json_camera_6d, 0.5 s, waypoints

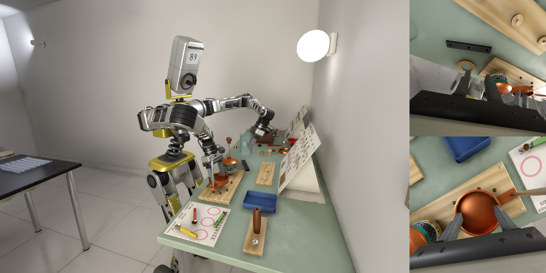R 65 197 986, 28 96 7, -61 24 -75, 71. L 265 57 1187, -41 87 29, -12 26 -96, 32. Base. Camera 1314, -5 -97 -26
{"right": {"position": [0.065, 0.197, 0.986], "rotation": [0.737, -0.168, -0.655, -0.615, 0.237, -0.752], "gripper": 0.071}, "left": {"position": [0.265, 0.057, 1.187], "rotation": [0.905, 0.426, 0.000, -0.122, 0.261, -0.958], "gripper": 0.032}, "base": [0.000, 0.000, 0.000]}

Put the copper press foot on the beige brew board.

{"right": {"position": [0.065, 0.198, 0.986], "rotation": [0.737, -0.168, -0.654, -0.615, 0.236, -0.753], "gripper": 0.090}, "left": {"position": [0.265, 0.057, 1.186], "rotation": [0.904, 0.427, 0.001, -0.123, 0.262, -0.957], "gripper": 0.032}, "base": [0.000, 0.000, 0.000]}
